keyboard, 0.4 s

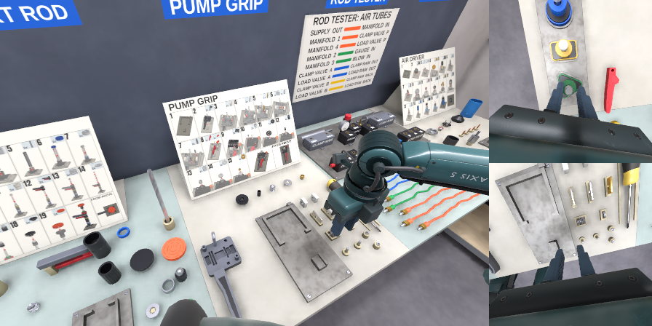R 220 432 286, 0 100 0, 91 0 41, 26. L -551 468 -98, -26 96 -3, -12 0 99, 26. Base. Camera 541, 0 65 76, 100 0 0

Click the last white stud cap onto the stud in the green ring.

L> d21 r29 w53 q9
